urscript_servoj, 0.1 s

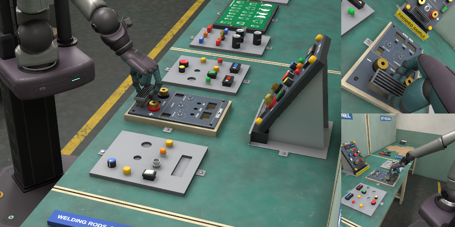R joints 10 10 29 117 22 20 -39, 467 173 65, 1 0 -100, 80 60 0, 30, tips 15 25 124, 23 70 126, 6 70 125, -10 43 56, -22 42 51. Torso joints 519. Base. Camera 1744 -600 870, -71 48 -51, 56 83 0
servoj([0.1792, 0.1782, 0.4990, 2.0499, 0.3835, 0.3429, -0.6859])
rq_move(176)
set_thumb([0.015, 0.025, 0.124])
set_index([0.023, 0.070, 0.126])
set_middle([0.006, 0.070, 0.125])
set_ring([-0.010, 0.043, 0.056])
set_little([-0.022, 0.042, 0.051])
set_torso([0.519])
set_base([0.000, 0.000, 0.0000])

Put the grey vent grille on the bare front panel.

servoj([0.1777, 0.1956, 0.5047, 2.0694, 0.3906, 0.3107, -0.6967])
rq_move(215)
set_thumb([0.016, 0.036, 0.122])
set_index([0.023, 0.065, 0.124])
set_middle([0.006, 0.066, 0.124])
set_ring([-0.010, 0.043, 0.055])
set_little([-0.021, 0.041, 0.051])
